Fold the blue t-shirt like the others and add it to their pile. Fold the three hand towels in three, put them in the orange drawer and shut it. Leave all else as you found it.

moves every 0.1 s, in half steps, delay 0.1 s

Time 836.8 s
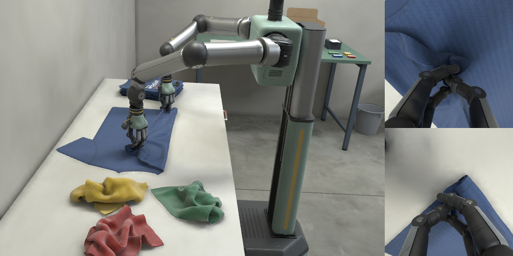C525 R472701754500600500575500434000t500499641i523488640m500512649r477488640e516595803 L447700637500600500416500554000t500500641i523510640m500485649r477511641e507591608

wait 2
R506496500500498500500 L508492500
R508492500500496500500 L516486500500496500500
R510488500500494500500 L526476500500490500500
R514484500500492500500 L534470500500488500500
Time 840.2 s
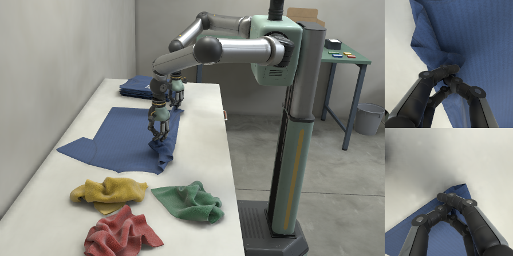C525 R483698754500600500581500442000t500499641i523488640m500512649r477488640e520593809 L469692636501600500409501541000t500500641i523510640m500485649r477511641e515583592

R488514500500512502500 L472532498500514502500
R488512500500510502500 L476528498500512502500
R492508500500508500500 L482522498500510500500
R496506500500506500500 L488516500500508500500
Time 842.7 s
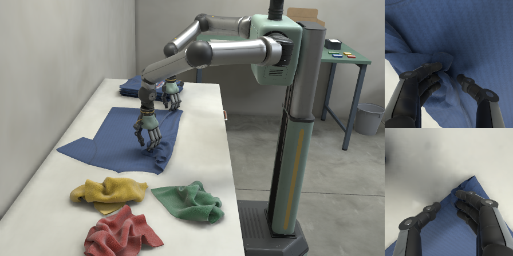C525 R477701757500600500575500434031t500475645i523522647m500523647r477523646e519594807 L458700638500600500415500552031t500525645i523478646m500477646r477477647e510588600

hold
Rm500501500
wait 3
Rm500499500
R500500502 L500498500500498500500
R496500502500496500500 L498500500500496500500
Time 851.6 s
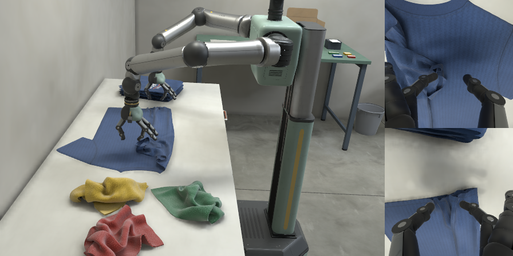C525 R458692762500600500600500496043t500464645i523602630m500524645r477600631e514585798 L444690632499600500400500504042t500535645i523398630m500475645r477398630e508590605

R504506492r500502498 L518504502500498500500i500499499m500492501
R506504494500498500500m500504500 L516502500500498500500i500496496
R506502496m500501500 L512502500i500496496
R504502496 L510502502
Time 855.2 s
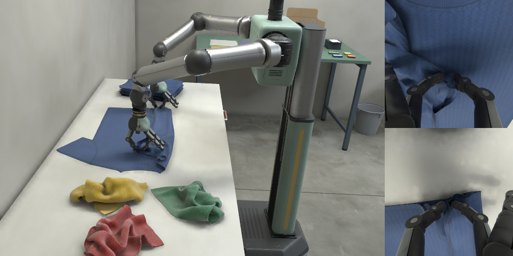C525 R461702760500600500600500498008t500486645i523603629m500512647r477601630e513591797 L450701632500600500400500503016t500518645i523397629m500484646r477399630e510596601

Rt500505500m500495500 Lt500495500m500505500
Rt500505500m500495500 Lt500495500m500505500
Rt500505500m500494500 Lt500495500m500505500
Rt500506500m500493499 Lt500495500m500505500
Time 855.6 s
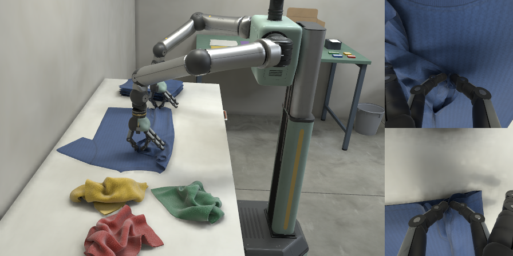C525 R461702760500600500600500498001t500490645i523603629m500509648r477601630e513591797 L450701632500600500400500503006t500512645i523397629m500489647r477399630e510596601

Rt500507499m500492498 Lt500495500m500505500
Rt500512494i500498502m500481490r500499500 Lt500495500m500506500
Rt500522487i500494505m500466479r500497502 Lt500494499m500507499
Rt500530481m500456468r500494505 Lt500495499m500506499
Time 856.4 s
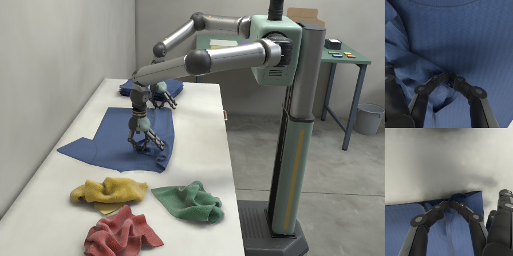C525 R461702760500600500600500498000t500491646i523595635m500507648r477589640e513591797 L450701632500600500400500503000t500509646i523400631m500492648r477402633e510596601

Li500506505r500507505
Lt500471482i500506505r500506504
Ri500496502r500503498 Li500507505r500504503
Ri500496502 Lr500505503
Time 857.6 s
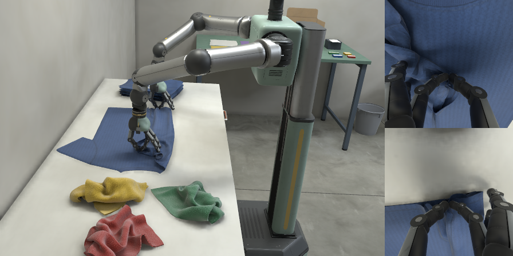C525 R461702760500600500600500498000t500491646i523578645m500507648r477585642e513591797 L450701632500600500400500503000t500508646i523417643m500492648r477415642e510596601

Li500504502r500504502
Lr500505502
Li500503501r500505502
hold
hold
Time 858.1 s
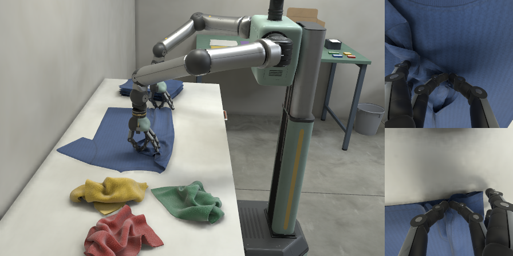C525 R461702760500600500600500498000t500491646i523578645m500507648r477585642e513591797 L450701632500600500400500503000t500508646i523421645m500492648r477421644e510596601

Li500501500
hold
R504496500
R504492500 L506490500
R506486500 L510478500
R510478500 L514464500
R514470500 L520456500
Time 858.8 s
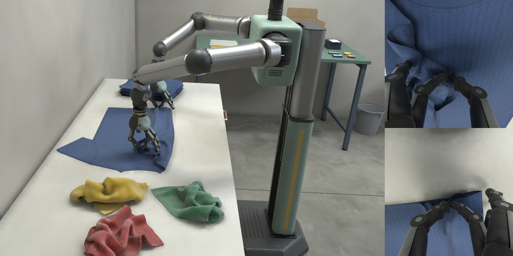C525 R461701760500600500600500498000t500491646i523578645m500507648r477585642e513590798 L451699632500600500400500503000t500508646i523423645m500492648r477422645e511595600

R518466500e506476510 L528450500
R524466498 L530444500
R528470498 L534442500e514460480
R530472500 L538446500e514456482
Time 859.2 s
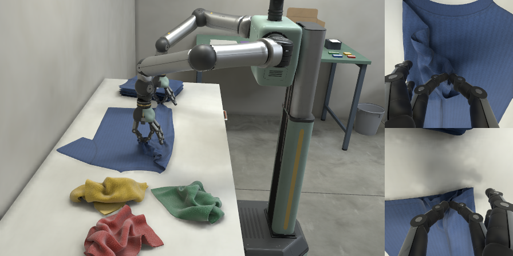C525 R465693760500600500600500498000t500491646i523578645m500507648r477585642e516585802 L457687632499600500400499503000t500508646i523423645m500492648r477422645e515586592

R536472500 L542448502e518454480
R540476500 L546450500e520456480
R540480498 L548450500e524464476
R538484498 L550454500e522464482
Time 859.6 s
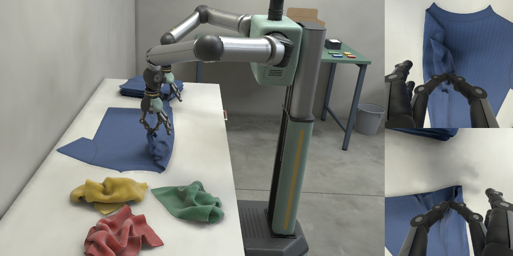C525 R473688760500600500600500498000t500491646i523578645m500507648r477586642e520581807 L466676632499600499400499503000t500508646i523423645m500492648r477422645e520577586

R540488498 L552458500e524462482
R540488500 L552460502e526472478
R542490500 L554464502e526480478
R542492498 L556468500e526476482
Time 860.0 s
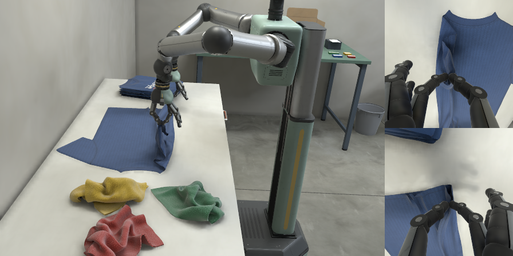C525 R480686759500600500600500498000t500491646i523578645m500507648r477586642e522580810 L475668632499600500400499503000t500508646i523423645m500492648r477422645e525571582

R538494498 L554470502e524470486
R534496498 L548476502e522476486
R528496498 L538484502e516486490
R520498500 L526490502
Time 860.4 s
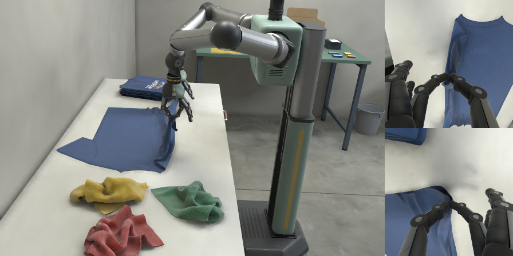C525 R488685759500600500600500498000t500491646i523578645m500507648r477586642e525580813 L486662632499600499400499503000t500508646i523423645m500492648r477422645e531566578

L514494502
hold
hold
hold
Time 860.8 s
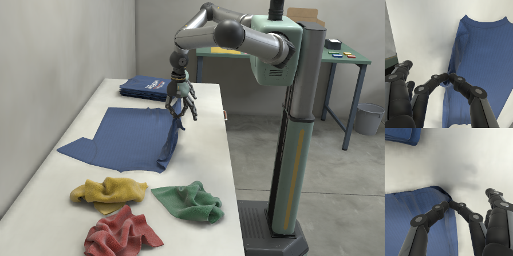C525 R490685759500600500600500498000t500491646i523578645m500507648r477586642e526580814 L490661632500600499400500503000t500508646i523423645m500492648r477422645e533565577

R504498500 L502498500
hold
hold
hold
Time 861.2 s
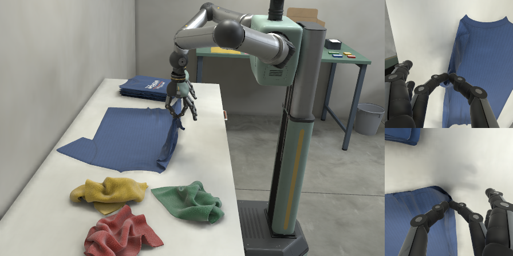C525 R490685759500600500600500498000t500491646i523578645m500507648r477586642e526580814 L490661632500600499400500503000t500508646i523423645m500492648r477422645e532565577

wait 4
L502498500
hold
L506500500
R506500500 L512502500
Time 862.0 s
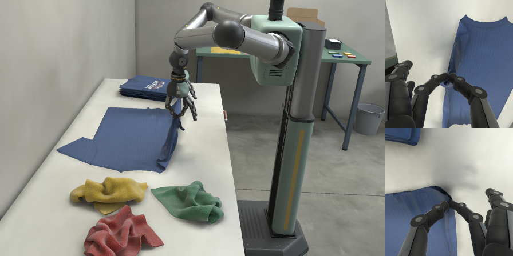C525 R490685759500600500600500498000t500491646i523578645m500507648r477586642e526580814 L490661632500600499400500503000t500508646i523423645m500492648r477422645e532565577

R512502500 L522506500
R520506500 L534510500
R524508500 L544514500
R528510500 L552520500
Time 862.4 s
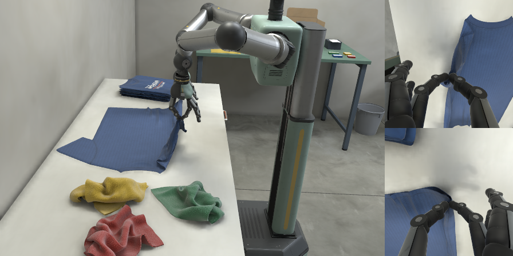C525 R493686759500600500600500498000t500491646i523578645m500507648r477586642e527581815 L495663632500600499400500503000t500508646i523423645m500492648r477422645e534566575

R528512500 L556524500
R528514500 L556526500
R528514500 L554528500
R528516500 L554532502
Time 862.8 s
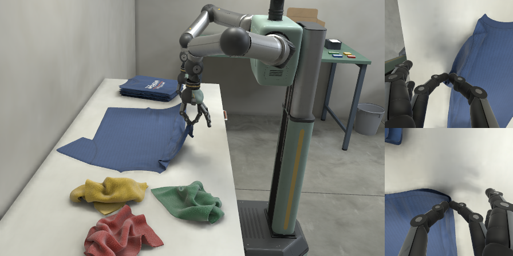C525 R499689758500600500600500498000t500491646i523578645m500507648r477586642e528583817 L506669632500600499400500503000t500508646i523423645m500492648r477422645e537570571

R528516500 L552534502e506516488
R526518500 L550536500e502516494
R524520500 L548538500e502520492
R524520500 L548542502e498526494
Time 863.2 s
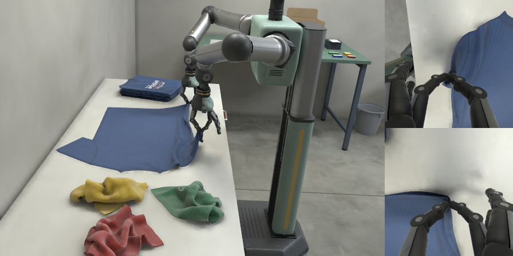C525 R504693758500600500600500498000t500491646i523578645m500507648r477586642e529585818 L517676632500600499400500503000t500508646i523423645m500492648r477422645e539574569

R526520500 L546542502e496526496
R526518500 L546542502e496524496
R526518500 L546542500e500534494
R526518500 L544542500e506546488
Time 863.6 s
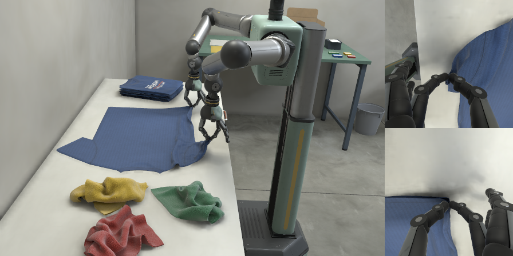C525 R509697758500600500600500498000t500491646i523578645m500507648r477586642e529588818 L527686632500600499400500503000t500508646i523423645m500492648r477422645e538579568

R526516500 L540540500e502546494
R522514500 L536536500e502538496
R518512500 L530530502e504536496
R514508502 L522522502e506530494
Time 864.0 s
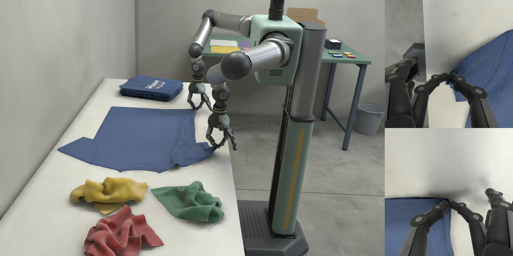C525 R514701758500600499600500497000t500491646i523578645m500507648r477586642e530590819 L535695632500600499400500502000t500508646i523423645m500492648r477422645e539589567

R510504500 L514514500e504518498
hold
hold
hold
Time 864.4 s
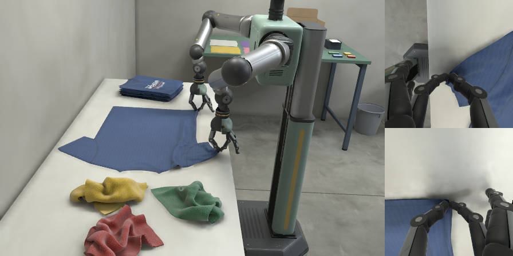C525 R515702758500600499600500497000t500491646i523578645m500507648r477586642e530591819 L537697632500600499400500503000t500508646i523423645m500492648r477422645e540593566

R502500502
hold
R502498500 L500498500
R498496500 L494492500
R494492500 L486486500
R492490500 L478478502
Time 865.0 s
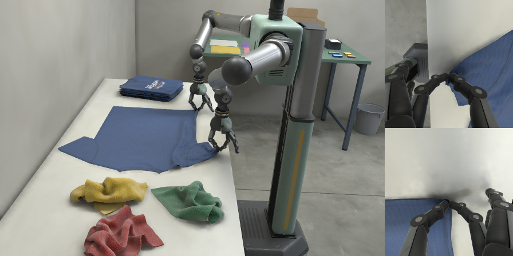C525 R515702758500600499600500497000t500491646i523578645m500507648r477586642e530591819 L536697632500600499400500503000t500508646i523423645m500492648r477422645e540593566

R488486500 L472472502
R486484502 L464466500
R482484502 L460464500
R482482500 L458462500
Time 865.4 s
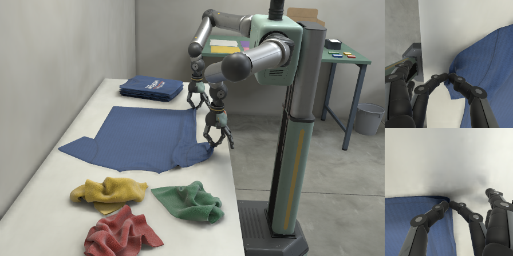C525 R512699758500600499600500498000t500491646i523578645m500507648r477586642e530589819 L530691632500600500400500503000t500508646i523423645m500492648r477422645e539589566

R482482500 L456460502
R480482500 L456460500
R480482500 L454460500
R482484502 L454462500
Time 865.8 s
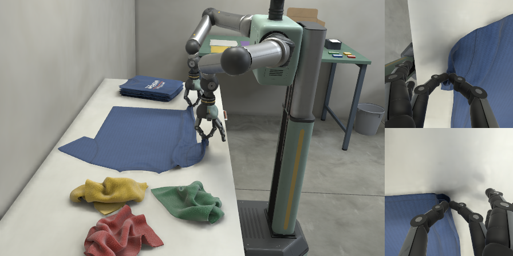C525 R508696758500600499600500498000t500491646i523578645m500507648r477586642e530587819 L520683632500600499400500503000t500508646i523423645m500492648r477422645e538584567

R482482502 L456460500e492472508
R480480500 L454456502e490462512
R480480500 L454454502e488454518
R478480502 L454454502e490460514
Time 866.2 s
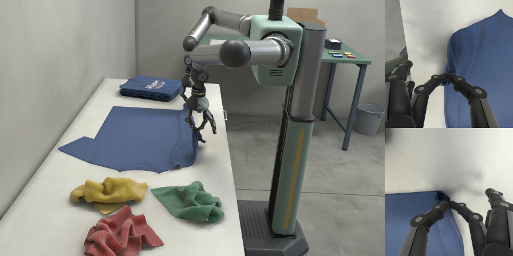C525 R503692759500600499600500498000t500491646i523578645m500507648r477586642e529585818 L510674632500600500400500503000t500508646i523423645m500492648r477422645e537578569

R478482502 L454456500e490480512
R480482500e492484490 L454458500
R480484500 L454466500
R480490500 L454476500
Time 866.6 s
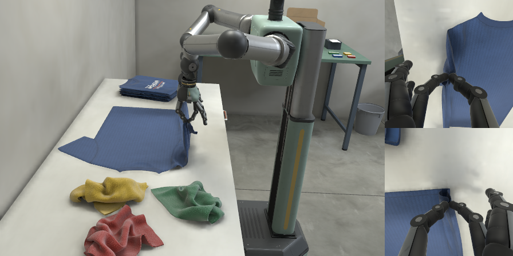C525 R498688759500600500600500498000t500491646i523578645m500507648r477586642e528583817 L499665633500600499400500503000t500508646i523423645m500492648r477422645e535572572

R480496502 L456488500
R482498502 L456500500
R482504502 L456514500
R482510500 L456526500
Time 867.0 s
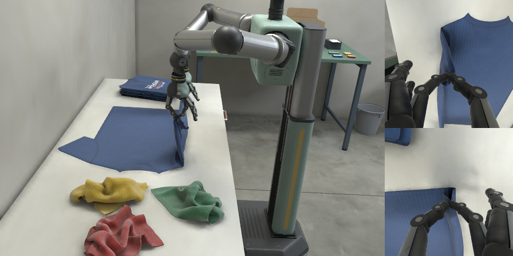C525 R493687759500600500600500498000t500491646i523578645m500507648r477586642e527582816 L489662633500600499400500503000t500508646i523423645m500492648r477422645e531570576

R482512500 L454534500
R484514500 L454540500
R484516500 L454544500
R484518502 L456546500
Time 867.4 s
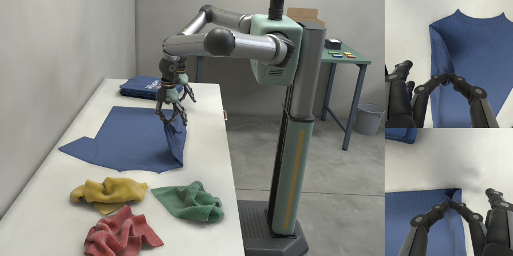C525 R489690759500600500600500498000t500491646i523578645m500507648r477586642e525583814 L478670633500600499400500503000t500508646i523423645m500492648r477422645e525573582

R484516502 L456544500
R484516500 L456542500
R486514500 L458540500
R486514502 L458540498
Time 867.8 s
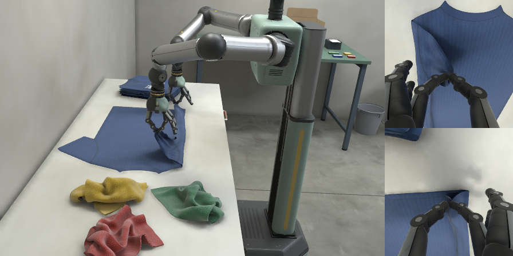C525 R485694759500600500600500498000t500491646i523578645m500507648r477586642e523585811 L468680634500600499400500503000t500508646i523423645m500492648r477422645e519579588

R486514502 L458538500e474520536
R486514500 L458538500e474522538
R486512500 L458538500e474526540
R486512500 L460540500
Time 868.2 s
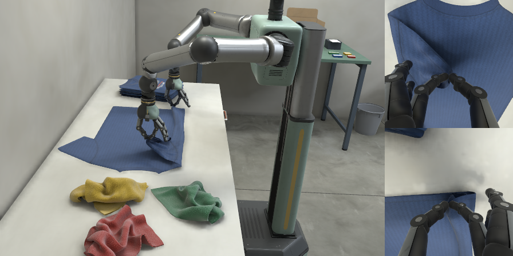C525 R482697760500600500600500498000t500491646i523578645m500507648r477586642e521587809 L459689634500600500400500503000t500508646i523423645m500492648r477422645e513583595

R488512500 L464538500
R490510500 L470532500
R492508500 L476526498
R496506500 L482518500
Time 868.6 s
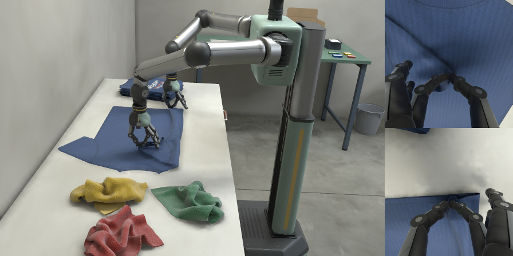C525 R478700760500600500600500498000t500491646i523578645m500507648r477586642e520589808 L450697634500600500400500503000t500508646i523423645m500492648r477422645e509589603

R498502500 L490510500
L496502500
L502500498
hold
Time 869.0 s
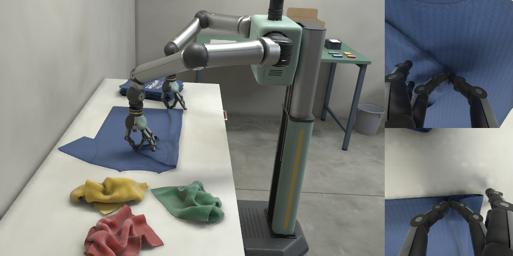C525 R477701760500600500600500498000t500491646i523578645m500507648r477586642e519590807 L447700634500600500400500503000t500508646i523423645m500492648r477422645e508592606

hold
hold
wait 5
R498500500 L498498500
R492500500 L494500500
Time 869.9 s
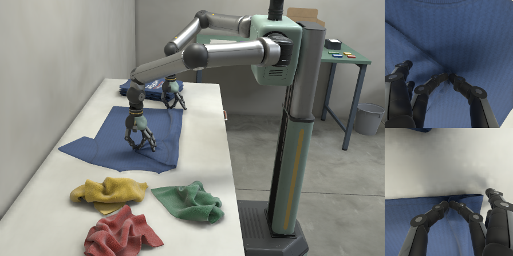C525 R477701760500600500600500498000t500491646i523578645m500507648r477586642e519590807 L447700634500600500400500503000t500508646i523423645m500492648r477422645e508592606

R488500500 L490502500
R488498502 L488502500
R490498502 L490500500
R492498502 L494498500
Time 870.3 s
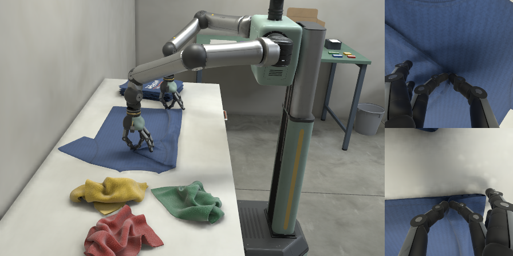C525 R474701760500600500600500498000t500491646i523578645m500507648r477586642e518590806 L444701634500600500400500503000t500508646i523423645m500492648r477422645e507593609

R496500500 L498498500
hold
R502498500 L502498500
hold
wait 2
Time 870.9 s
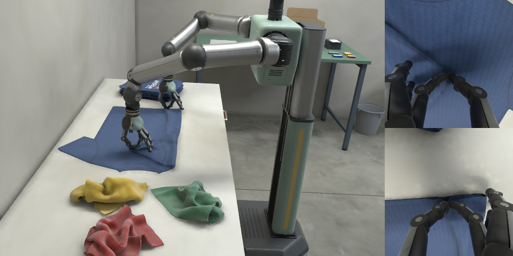C525 R473702760500600500600500498000t500491646i523578645m500507648r477586642e518590805 L443701634500600500400500503000t500508646i523423645m500492648r477422645e506593610

Rt500529482m500458470r500503498 Li500499500m500542470
Rt500520488i500506497m500469480r500504497 Lt500481488i500493497m500531480r500494497
Rt500501496i500514492m500493494r500511492 Lt500499496i500483491m500507493r500486492
Rt500488498i500521487m500511498 Lt500513499i500482489m500489498r500479487
Rt500486499i500515490m500515499r500516488 Lt500515500i500485490m500486499r500485490
Rt500485500i500510493m500517500r500511491 Lt500516501i500489491m500484501r500490493
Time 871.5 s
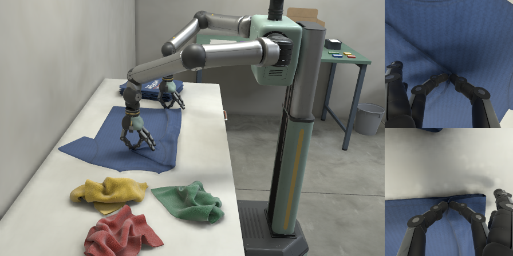C525 R473702760500600500600500498006t500487644i523593636m500510646r477594637e518590805 L443701634500600500400500503006t500513644i523407637m500489645r477407636e506593610

Rt500492501i500507495m500509501r500507494 Lt500508500i500492494m500492501r500493495
Rt500497500m500502500 Lt500503500m500498500
Ri500503497 Lm500501500
Rt500501500 Lt500499500
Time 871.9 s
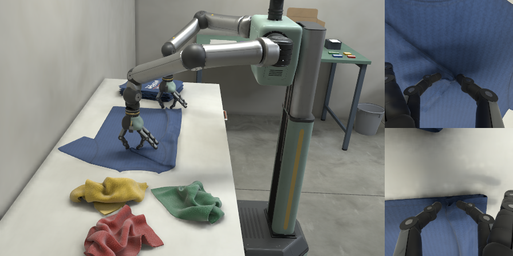C525 R473702760500600500600500498028t500477645i523602630m500522646r477603629e518590805 L443701634500600500400500503028t500524645i523397629m500478646r477398629e506593610

hold
Ri500504497
Ri500504496
hold
